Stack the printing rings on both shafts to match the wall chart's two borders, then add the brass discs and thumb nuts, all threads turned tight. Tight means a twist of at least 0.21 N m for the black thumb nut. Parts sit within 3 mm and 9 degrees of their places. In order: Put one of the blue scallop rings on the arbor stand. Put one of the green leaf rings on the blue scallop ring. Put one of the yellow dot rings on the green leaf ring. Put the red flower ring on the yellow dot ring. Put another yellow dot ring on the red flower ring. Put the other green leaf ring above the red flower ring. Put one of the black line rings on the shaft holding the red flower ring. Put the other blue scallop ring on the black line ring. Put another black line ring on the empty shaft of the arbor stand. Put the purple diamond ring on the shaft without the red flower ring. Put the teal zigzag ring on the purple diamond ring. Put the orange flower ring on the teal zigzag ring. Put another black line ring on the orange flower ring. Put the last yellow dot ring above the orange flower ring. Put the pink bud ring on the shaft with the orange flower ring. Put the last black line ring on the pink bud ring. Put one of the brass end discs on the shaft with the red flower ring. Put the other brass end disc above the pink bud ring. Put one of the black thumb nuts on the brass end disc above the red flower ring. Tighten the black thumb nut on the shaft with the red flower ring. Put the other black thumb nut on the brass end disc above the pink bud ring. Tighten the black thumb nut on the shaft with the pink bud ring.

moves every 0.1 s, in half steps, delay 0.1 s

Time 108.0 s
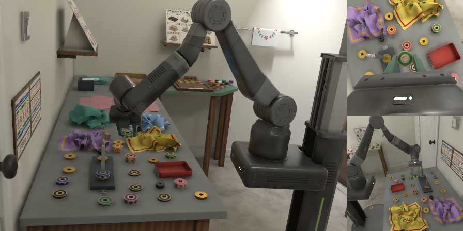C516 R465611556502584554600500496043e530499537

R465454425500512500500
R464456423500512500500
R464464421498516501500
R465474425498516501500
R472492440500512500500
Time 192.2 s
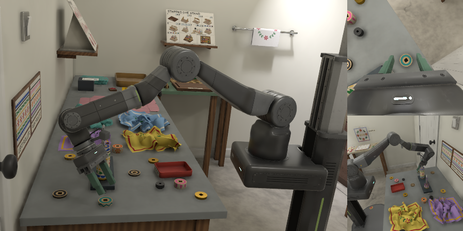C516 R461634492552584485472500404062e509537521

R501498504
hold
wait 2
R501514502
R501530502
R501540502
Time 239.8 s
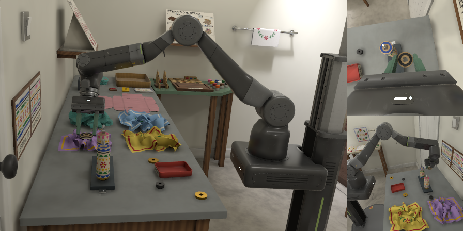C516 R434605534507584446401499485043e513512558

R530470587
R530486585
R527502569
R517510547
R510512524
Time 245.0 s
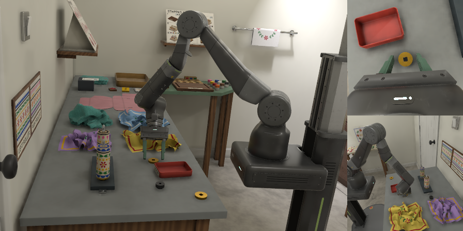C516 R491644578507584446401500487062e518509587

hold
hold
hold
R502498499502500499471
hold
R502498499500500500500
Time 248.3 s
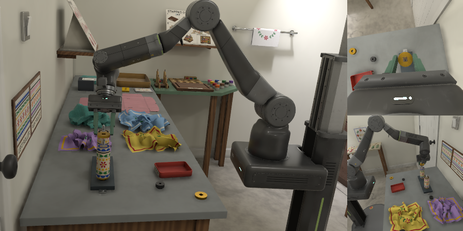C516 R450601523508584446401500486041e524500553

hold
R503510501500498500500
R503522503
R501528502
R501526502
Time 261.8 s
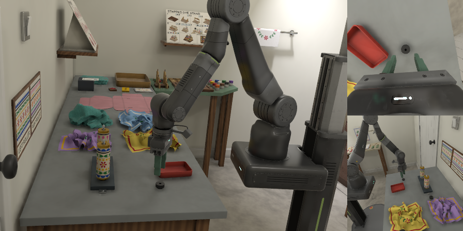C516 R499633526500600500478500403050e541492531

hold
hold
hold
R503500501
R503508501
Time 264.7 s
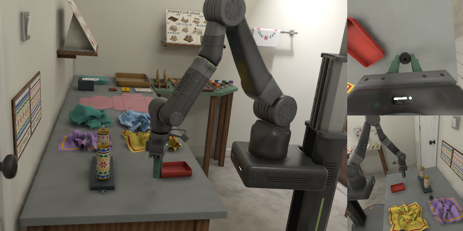C516 R496634525500600500489500401030e539493531

R446438501500442500500
R446438501501440502500
R446438501501440502500
R443438500500442500500
R439436499500442500500
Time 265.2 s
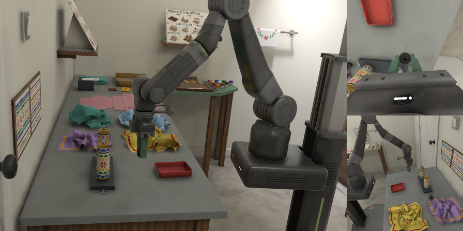C516 R481616525500600500543500410030e542489537

R437436500500442500500
R437444501500442500500
R437456501500440500500
R437472500501440502500
R437486500501446502500
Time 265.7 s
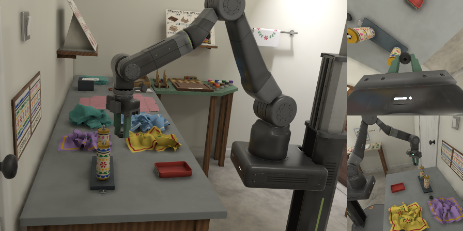C516 R463601525501600500585500447030e539491539

R446500501500458500500
R460510500498472501500
R479512500
R494510502
R503506501501500502500
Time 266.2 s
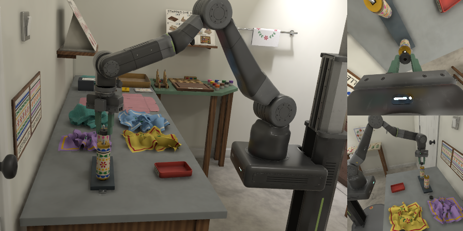C516 R450601525500600500597500478030e531497538

hold
R502498499500500500500
hold
hold
R503502501
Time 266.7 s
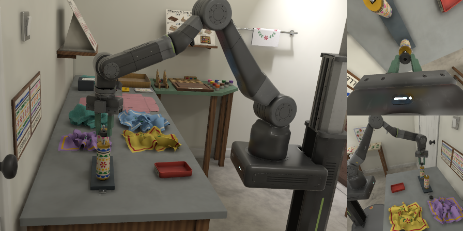C516 R450602524500600500597500478030e530498538

R503508501
R503510501
R501510502
R501508502
R503508501
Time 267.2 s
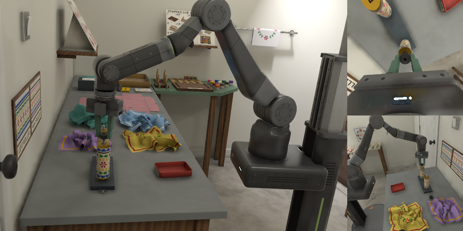C516 R450605525500600500597500478030e529499537

R503510501
R503514501
hold
hold
hold
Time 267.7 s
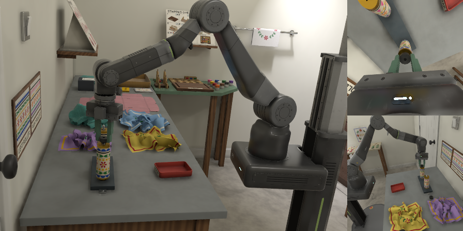C516 R450608525500600500597500478029e528500537

hold
R501500502500548500504
R501500502500596500500
R503498501500610500500
R503496501500606500500
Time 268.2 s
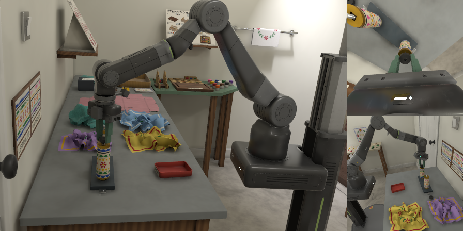C516 R450608525500600500577500437029e528500537

R503496501500582500500
R503496501500554500500
R503496501500540500500
R503496501500538500500
R503496501500538500500
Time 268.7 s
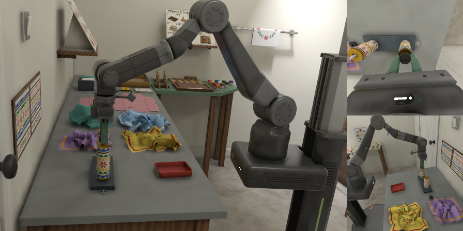C516 R450608525500600500526500403029e528500537

R503496501500542500500
R503496501500568500500
R503496501500592500500
R503496501500578500500
R503496501500552500500
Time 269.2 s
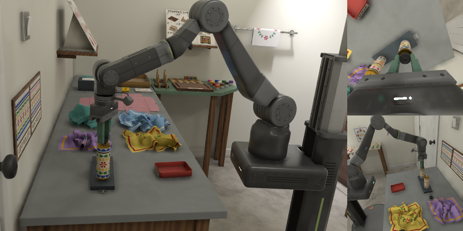C516 R450608525500600500465500406029e528500537

R503496501500540500500
R503496501500538500500
R503496501500538500500
R503496501500542500500
R503496501500570500500
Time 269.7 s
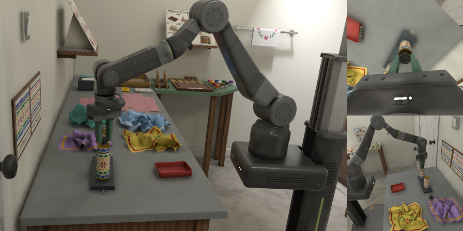C516 R450608525500600500432500427029e528500537

R503496501500592500500
R503496501500578500500
R503496501500552500500
R503496501500540500500
R503496501500538500500
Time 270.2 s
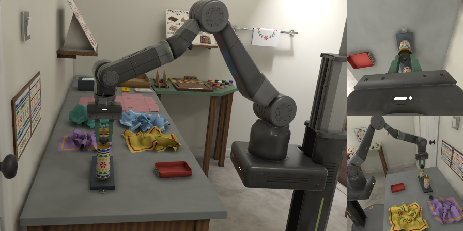C516 R450608525500600500402500482029e528500537

R503496501500538500500
R503496501500542500500
R503496501500568500500
R503496501500592500500
R503496501500580500500
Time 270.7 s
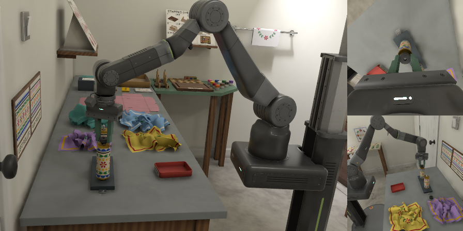C516 R450608525500600500406500533029e528500537

R503496501500554500500
R503496501500540500500
R501496502500536500500
R501496502500536500500
R501496502500536500500
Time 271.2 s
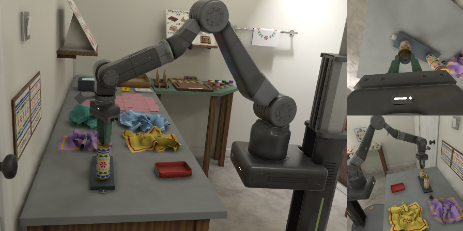C516 R450608525500600500432500573029e528500537

R503496501500522500500
hold
hold
R501496502500500500513
hold
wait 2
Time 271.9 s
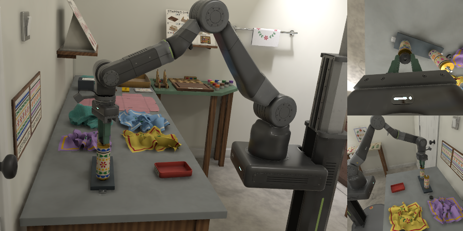C516 R450608525500600500443500582029e528500537

hold
hold
R502500499500492500500
R502500499500450500500
R503498501500408500500
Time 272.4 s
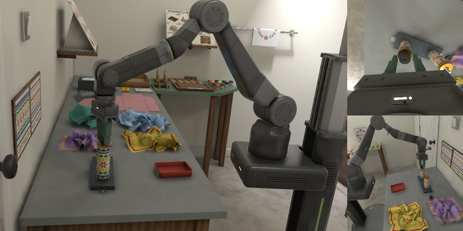C516 R450608525500600500437500577042e528500537

R503498501500388500500
R503498501500384500500
R503498501500384500500
R503498501500384500500
R503498501500382500500
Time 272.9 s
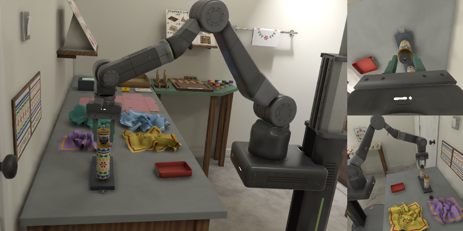C516 R450608525500600500402500483042e528500537

R503500501500382500500
R501500502500384500500
R501498502500384500500
R503498501500384500500
R503498501500384500500
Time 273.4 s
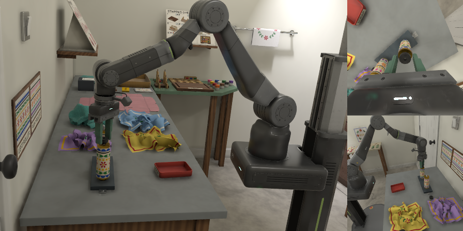C516 R450608525500600500472500404042e528500537

R503498501500384500500
R503498501500384500500
R503498501500384500500
R503498501500384500500
R500498500500384500500
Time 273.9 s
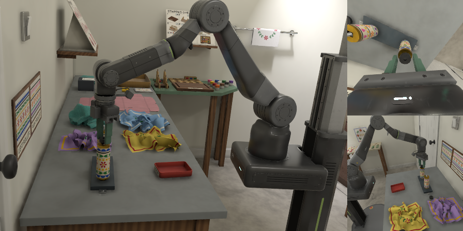C516 R450608525500600500573500432042e528500537

R500498500500382500500
R503498501500382500500
R503498501500384500500
R503498501500384500500
R501500502500384500500
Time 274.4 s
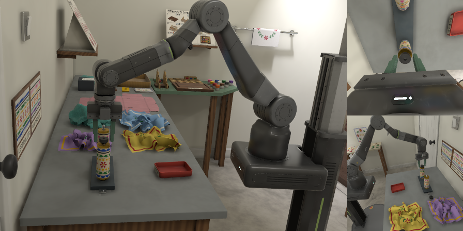C516 R450608525500600500594500535042e528500537

R501498502498384501500
R503498501498384501500
R503498501501384502500
R503498501501390502481
R502498499500432500500
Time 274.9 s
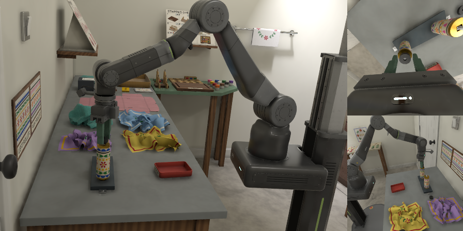C516 R450608525500600500511500599042e528500537

hold
R501500502500496500500
R501500502500508500500
R501500502500550500500
R501500502500594500490
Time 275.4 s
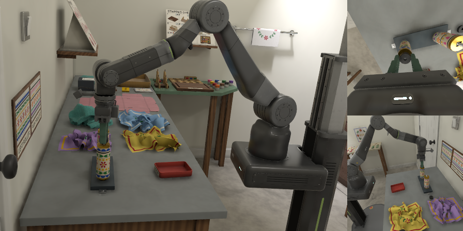C516 R450608525500600500499500600031e528500537

R503500501500612500500
R503500501500616500500
R503500501500616500500
R503500501500616500500
R501500502500618500500
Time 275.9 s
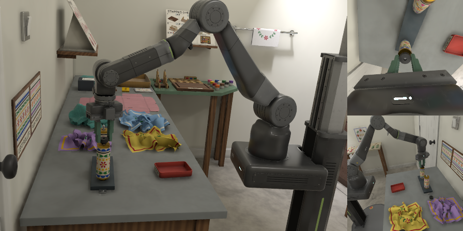C516 R450608525500600500587500550031e528500537

R501500502500618500500
R503500501500616500500
R503500501500616500500
R503500501500616500500
R503500501500616500500
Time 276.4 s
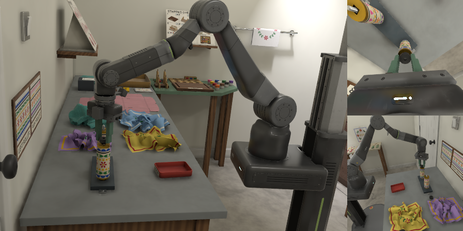C516 R450608525500600500583500445031e528500537

R503500501500618500500
R503500501500618500500
R503500501500616500500
R503500501500616500500
R503500501500618500500
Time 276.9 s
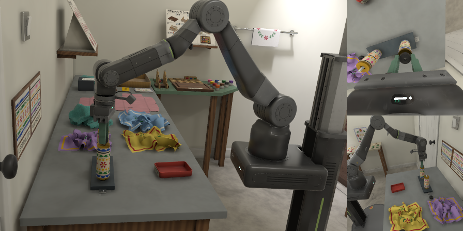C516 R450608525500600500488500401031e528500537

R503500501500618500500
R503500501500616500500
R503500501500616500500
R503500501500616500500
R503500501500616500500
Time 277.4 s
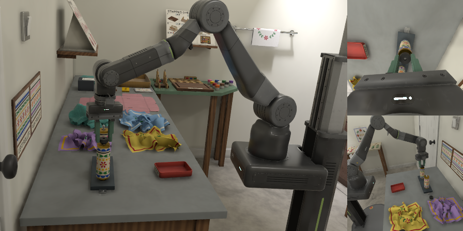C516 R450608525500600500406500467031e528500537

R503500501500618500500
R503500501500618500500
R503500501500616500500
R503500501500608500500
R503500501500568500500
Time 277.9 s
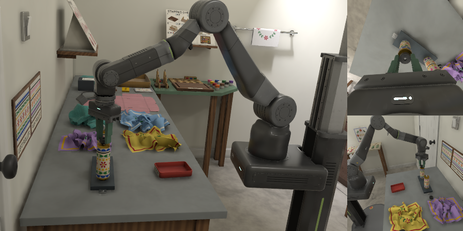C516 R450608525500600500428500569031e528500537

R501500502500524500500
hold
hold
R503500501500500500511
hold
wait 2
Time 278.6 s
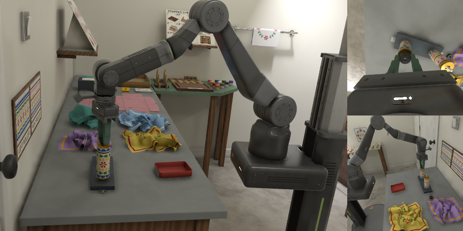C516 R450608525500600500443500582031e528500537

hold
hold
R500496500498472501500
R500496500498426501500
R501498502500394500500
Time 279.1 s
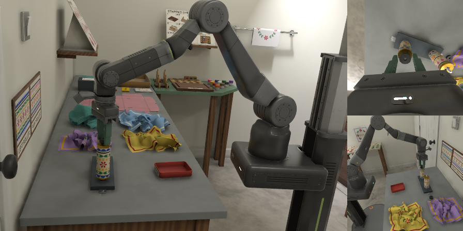C516 R450608525500600500437500577042e528500537

R503498501500384500500
R503498501500384500500
R503498501500384500500
R503500501500384500500
R503500501498384501500
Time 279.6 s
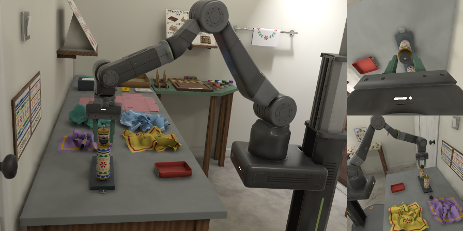C516 R450608525500600500402500483042e528500537

R501498502498382501500
R501498502500382500500
R503498501500384500500
R502498499500384500500
R503498501500384500500
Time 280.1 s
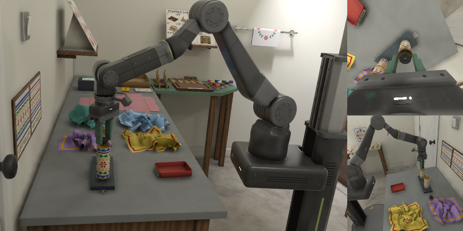C516 R450608525500600500472500404042e528500537

R503498501500384500500
R501498502500384500500
R501498502500384500500
R503500501500384500500
R503498501498382501500
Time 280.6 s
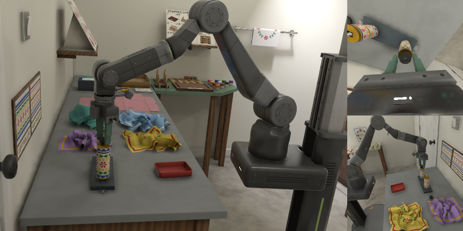C516 R450608525501600500573500432042e528500537

R502498499498382501500
R501498502501384502500
R503498501501384502500
R503498501500384500500
R503498501500384500500
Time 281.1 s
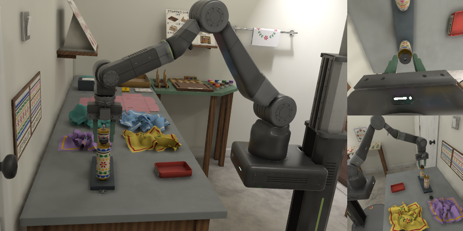C516 R450608525500600500594500535042e528500537

R501500502500384500500
R503498501500384500500
R503498501500384500500
R502498499500410500482
R500500500498456501500
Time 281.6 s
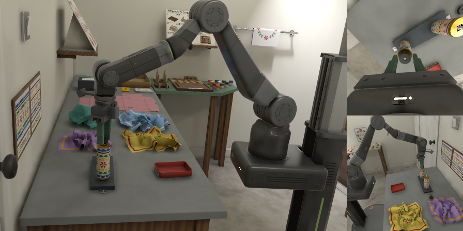C516 R450608525500600500511500599042e528500537

hold
R503498503500500500500
R503498501
hold
R503498501500526500500
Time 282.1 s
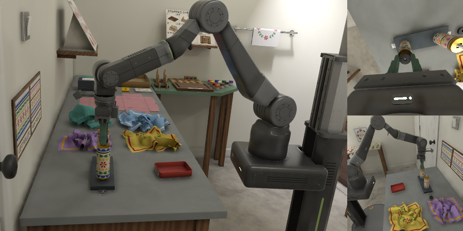C516 R450608525500600500491500600031e528500537

R503498501500574500490
R503498501500606500500
R503498501500616500500
R503498501500616500500
R503498501500616500500
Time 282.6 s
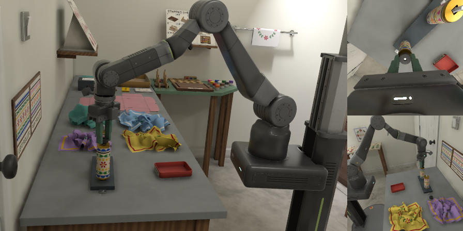C516 R450608525500600500557500582031e528500537

R503498501500616500500
R503498501500616500500
R502498499500618500500
R502498499500618500500
R502498499500616500500
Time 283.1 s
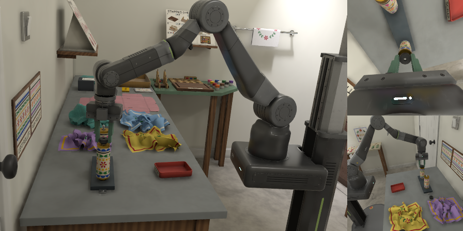C516 R450608525500600500599500485031e528500537

R502498499500616500500
R500498500500616500500
R501498502500616500500
R501498502500618500500
R501498502500618500500
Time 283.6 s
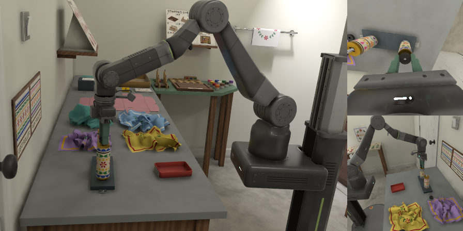C516 R450608525500600500532500405031e528500537

R501498502500616500500
R501498502500616500500
R501498502500616500500
R501498502500616500500
R501498502500618500500
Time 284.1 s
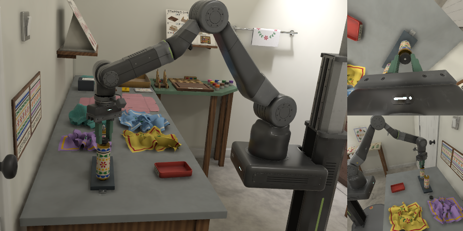C516 R450608525500600500429500429031e528500537

R501498502500618500500
R501498502500616500500
R501498502500616500500
R503498501500616500500
R503498501500616500500
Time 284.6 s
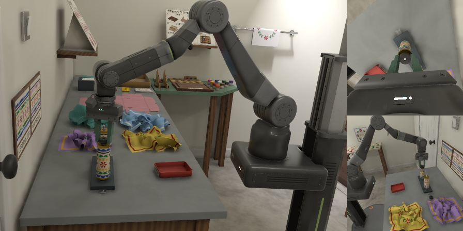C516 R450609524500600500405500532031e528500537

R503498501500590500500
R503498501500544500500
hold
hold
R503498501500500500511
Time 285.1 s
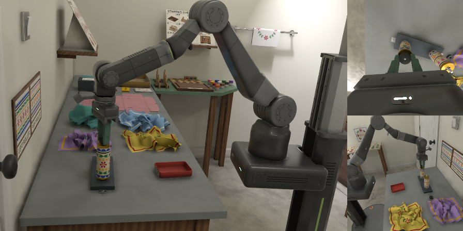C516 R450609525500600500443500582031e528500537

hold
hold
hold
R501498502500492500500
R501498502500450500500
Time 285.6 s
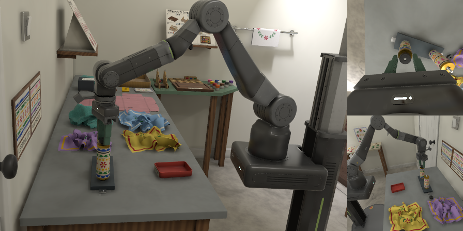C516 R450608525500600500442500582042e528500537

R503498501500406500500
R503498501500388500500
R503498501500384500500
R501500502500384500500
R501500502500384500500
